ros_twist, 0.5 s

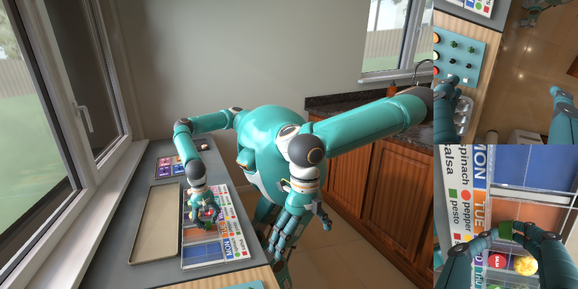R 403 145 44, -8 1 -100, 100 -6 -8, 21, tips 0 -20 145, 12 19 146, -12 18 147. L 252 483 192, -1 2 -100, -100 -5 1, 126, tips 0 83 141, 12 -82 142, -12 -82 142. Base. Camera 558 800 604, -30 -89 -34, -93 35 -9

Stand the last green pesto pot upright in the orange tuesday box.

right_twist: {linear: {x: 0.000, y: 0.000, z: 0.011}, angular: {x: 0.00, y: 0.00, z: 0.00}}
right_gripper: {position: 0.005}
right_thumb: {thumb_x: 0.000, thumb_y: 0.002, thumb_z: 0.000}
right_index: {index_x: 0.000, index_y: -0.002, index_z: 0.000}
right_middle: {middle_x: 0.000, middle_y: -0.003, middle_z: 0.000}
left_twist: {linear: {x: 0.000, y: 0.000, z: 0.000}, angular: {x: 0.00, y: 0.00, z: 0.00}}
left_gripper: {position: 0.126}
left_thumb: {thumb_x: 0.000, thumb_y: 0.000, thumb_z: 0.000}
left_index: {index_x: 0.000, index_y: 0.000, index_z: 0.000}
left_middle: {middle_x: 0.000, middle_y: 0.000, middle_z: 0.000}
cmd_vel: {linear: {x: 0.000, y: 0.000}, angular: {z: 0.000}}
